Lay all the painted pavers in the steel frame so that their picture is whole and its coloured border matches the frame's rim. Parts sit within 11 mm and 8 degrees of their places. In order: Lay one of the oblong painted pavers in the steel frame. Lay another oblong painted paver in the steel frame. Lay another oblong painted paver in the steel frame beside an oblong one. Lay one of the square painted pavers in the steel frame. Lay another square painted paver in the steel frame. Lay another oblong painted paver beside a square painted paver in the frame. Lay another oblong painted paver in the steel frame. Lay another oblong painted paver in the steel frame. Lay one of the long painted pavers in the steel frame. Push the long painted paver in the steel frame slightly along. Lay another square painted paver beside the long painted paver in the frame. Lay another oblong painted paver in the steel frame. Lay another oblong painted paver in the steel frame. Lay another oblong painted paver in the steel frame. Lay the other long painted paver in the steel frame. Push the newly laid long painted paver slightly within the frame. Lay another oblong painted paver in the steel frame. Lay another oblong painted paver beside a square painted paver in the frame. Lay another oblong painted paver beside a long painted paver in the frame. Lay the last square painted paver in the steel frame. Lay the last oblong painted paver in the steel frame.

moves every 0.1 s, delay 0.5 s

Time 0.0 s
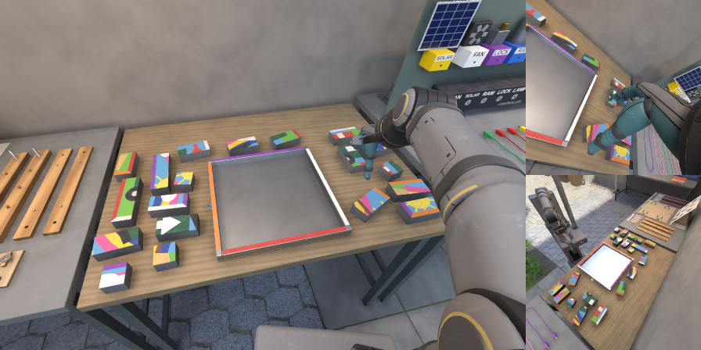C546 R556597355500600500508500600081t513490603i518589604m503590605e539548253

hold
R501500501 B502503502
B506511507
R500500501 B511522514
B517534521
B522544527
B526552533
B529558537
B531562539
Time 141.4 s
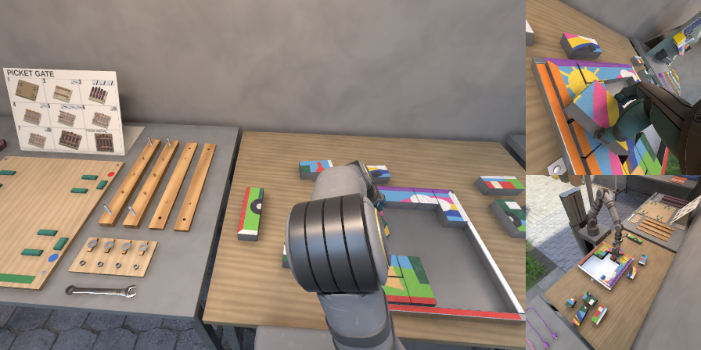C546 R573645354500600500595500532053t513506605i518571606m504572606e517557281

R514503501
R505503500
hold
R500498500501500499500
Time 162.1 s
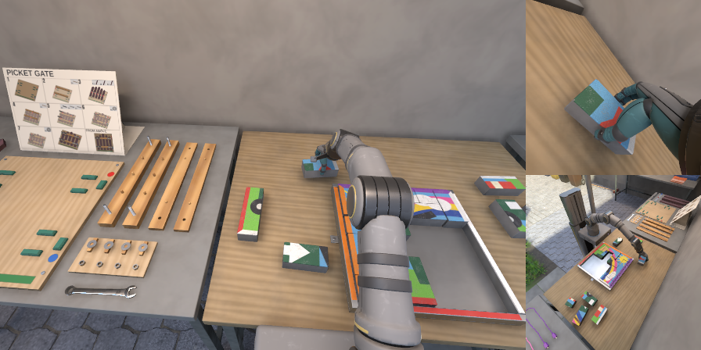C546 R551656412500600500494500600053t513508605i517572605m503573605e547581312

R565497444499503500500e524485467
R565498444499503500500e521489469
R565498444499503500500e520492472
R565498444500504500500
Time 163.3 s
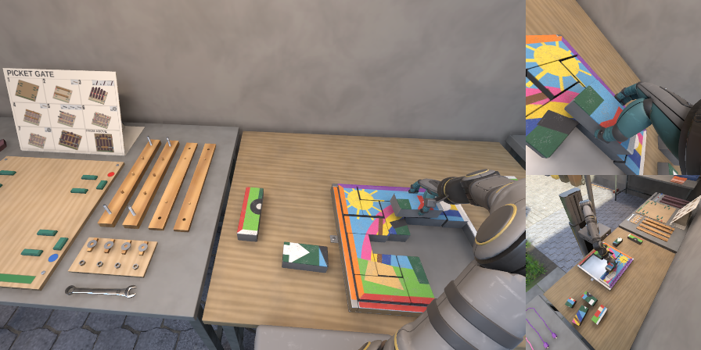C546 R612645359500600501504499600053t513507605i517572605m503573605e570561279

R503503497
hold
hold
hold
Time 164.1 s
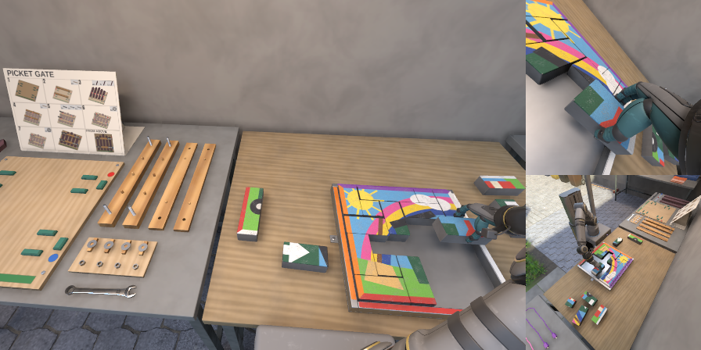C546 R633646341500600500508500600053t513507605i517572605m503573605e578563273

hold
hold
R499501500
R498504500
R498509500
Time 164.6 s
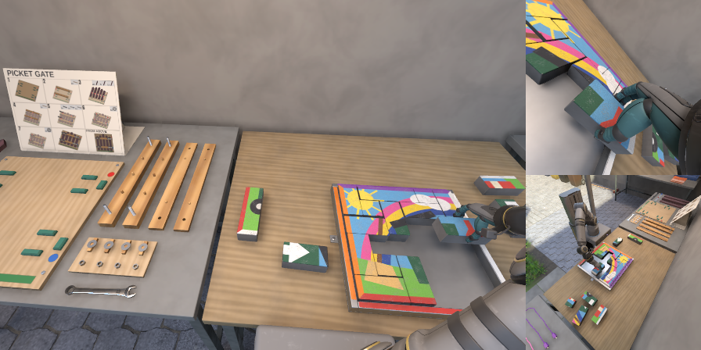C546 R633646341500600500508500600053t513508605i518572605m503573605e578563273

R499512500
R500515500
R501517500
R502519500501500500500
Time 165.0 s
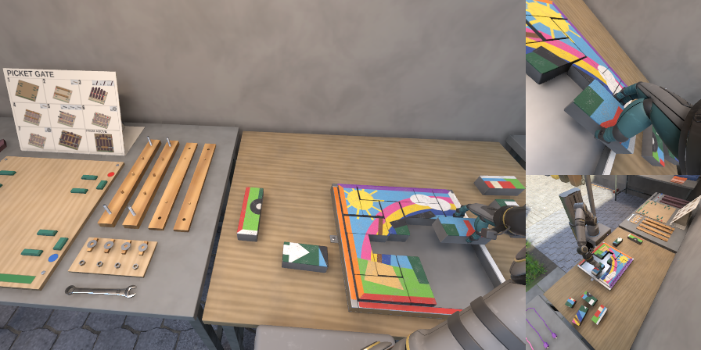C546 R633646341500600500508500600053t512508605i518572605m503573605e578563273

R503518500
R502514500
R501510500t502525496i499484499m501490499
Rt500509500i500494500m500497500
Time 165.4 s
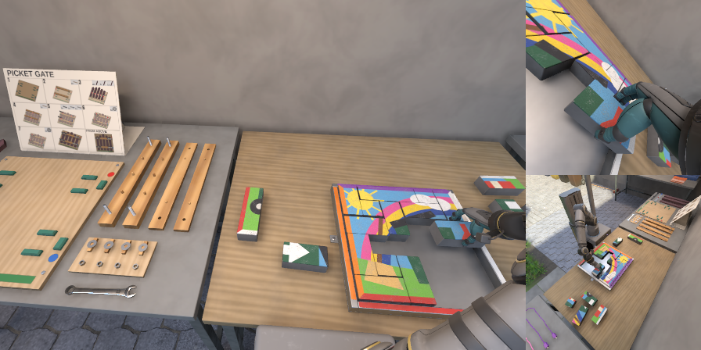C546 R633651341500600500508500600053t512508605i518572605m503573605e579565274

Rt499500500i500501500m500501500
R500499499502500500500t499499500i500501500
R500498499504500500500t500499500i500502500m500502500
R500494499509500500500t500498500i500502500m500502500
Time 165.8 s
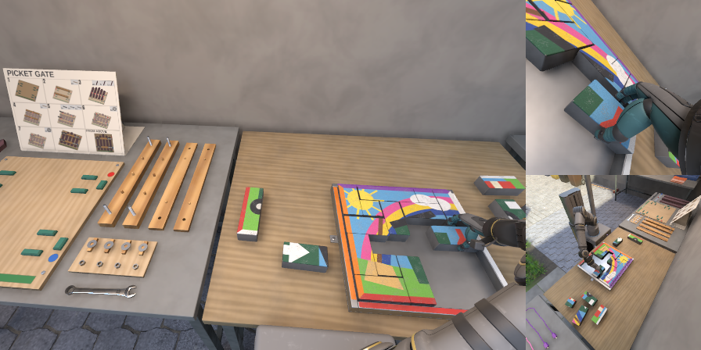C546 R633658341500600501508499600053t512508605i518572605m503573605e583568274

R500491499513500499500t500494500i500505500m500505500
R500489500516500499500t500493500i500506500m500506500
R500490503515500499500t500496500i499504500m500504500
R500494510510500499500i499500500m500500499
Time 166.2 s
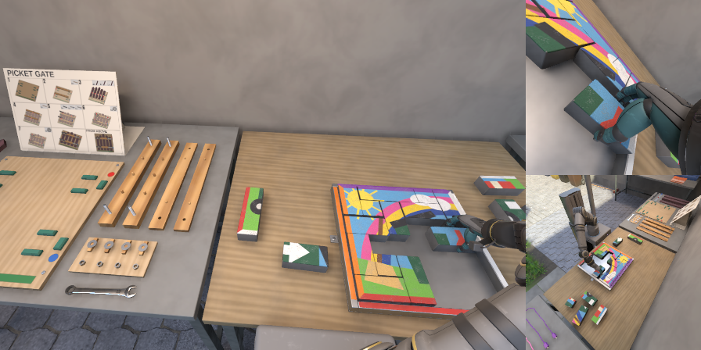C546 R634659341500600502508498600057t512505605i518575605m504575606e583568274

R501497518i500498500m500498500
R501499521t500501500i500498500
R501500520t500504500m500499500
R500500515t500507501
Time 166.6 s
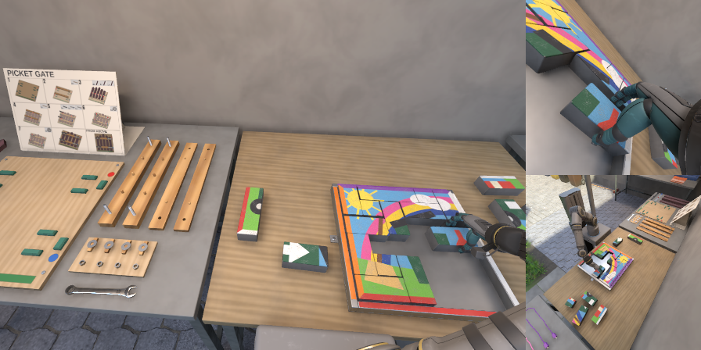C546 R634656341501599514508486599066t512500605i518579606m503579606e585568268

Rt501507501
R500498503
R500497500t501508501
R500497499
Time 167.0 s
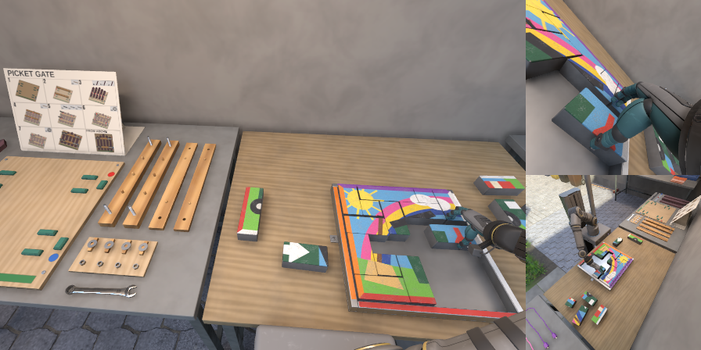C546 R634655346502597522508478597071t512495604i518579606m503579605e587569266

Rt500508500
hold
hold
hold
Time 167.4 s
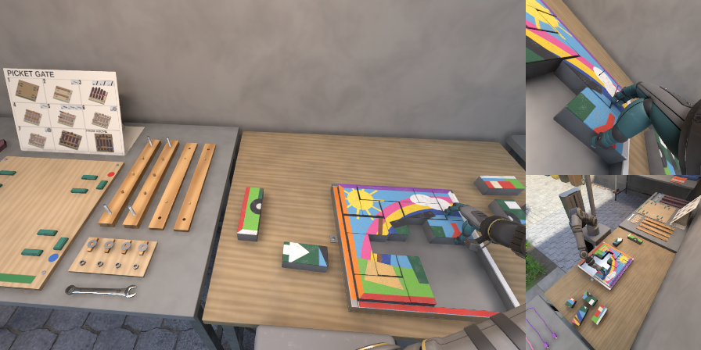C546 R634655349502597522508478597069t513497604i518579606m503578605e587570268

hold
R500494501t500503501i500502500m500502500
R498489501
R492482502500498500500t500502501
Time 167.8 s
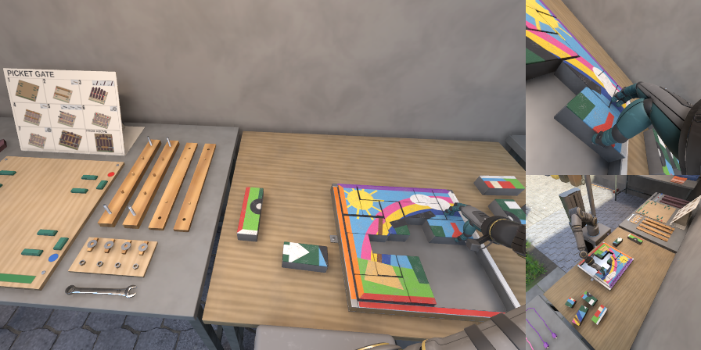C546 R634654348502597522508478597066t513500604i518579606m503578605e587570268

R483481503499495500500
R466485505498489500500t499498500
R448490507497484500500t500496500
R432496509497479500500
R422498510497476500500
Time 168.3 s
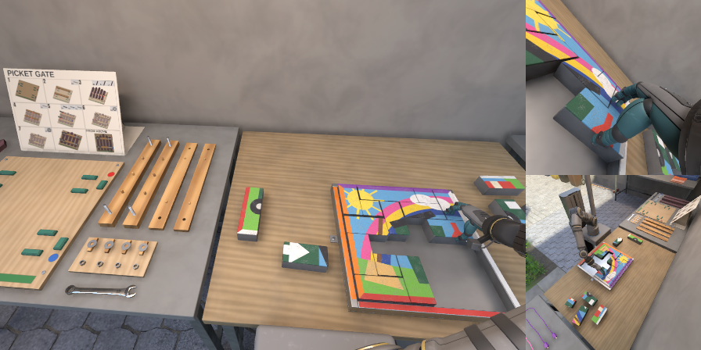C546 R634653348502597522508478597068t513500604i518580606m503580605e586569268

R419500511496475500500
R417500511496474500500
R417500511496474499500
R417500511496474499500
